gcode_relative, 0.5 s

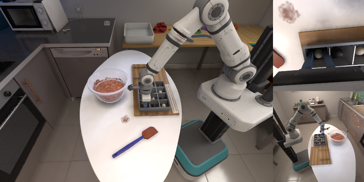R 525 -170 39, -1 1 -100, -40 -92 0, 31. Base. Camera 818 307 688, -32 -65 -69, -90 44 1

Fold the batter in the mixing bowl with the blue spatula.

G91 G1 X16.1 Y16.4 Z62.9 A0.7 B2.1 C3.0 S38.2
